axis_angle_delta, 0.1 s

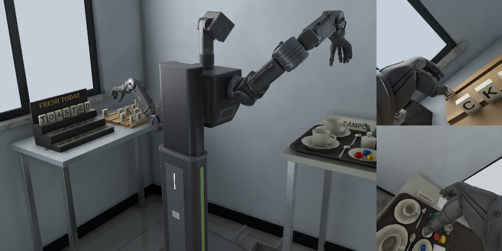R 361 -438 419, 0 0 -100, 100 0 0, 81, tips 13 -10 103, 18 89 104, 3 90 105, -11 90 102, -24 88 86. L 104 779 112, -8 45 -89, 13 -88 -46, 21, tips 12 -23 105, 20 -56 105, 6 -56 106, -8 -34 55, -18 -33 50. Base. Camera -1222 -1163 713, 67 67 -32, 70 -71 -3

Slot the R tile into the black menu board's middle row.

right rotation: 0.91 0.41 0.06 0.1
left position: 7.2 0.2 -1.4; rotation: 0.58 -0.65 -0.49 0.8; gripper: 2.1; thumb: 0.0 0.0 0.0; index: 0.0 0.0 0.0; middle: 0.0 0.0 0.0; ring: 0.0 0.0 0.0; little: 0.0 0.0 0.0
base: 0.0 0.0 0.0
